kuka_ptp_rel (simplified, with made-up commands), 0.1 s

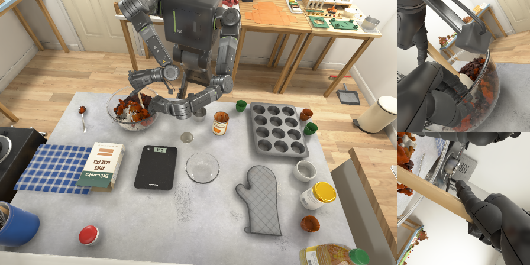R joints 114 -13 -137 80 82 -113 60, 470 -132 230, -26 -94 -22, 96 -26 -3, 0, tips 67 96 76, 23 42 57, 5 44 53, -13 42 47, -28 39 45. L joints 52 11 -31 62 93 -92 -74, 498 16 102, -11 -41 -91, 23 88 -42, 0, tips 15 -39 123, 20 -55 125, 3 -49 124, -12 -48 122, -29 -48 108. Torso joints 383. Base. Camera 1067 416 865, -55 -17 -82, -35 94 4

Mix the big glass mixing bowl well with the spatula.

R: PTP_REL {A1 1.93, A2 4.17, A3 3.01, A4 3.11, A5 -4.22, A6 0.53, A7 -3.60}
L: PTP_REL {A1 -0.05, A2 0.09, A3 0.05, A4 0.26, A5 0.03, A6 -0.03, A7 0.14}
L: SET_index({index_x 0.0, index_y 1.2, index_z -0.6})
L: SET_little({little_x -1.2, little_y -0.2, little_z -0.2})
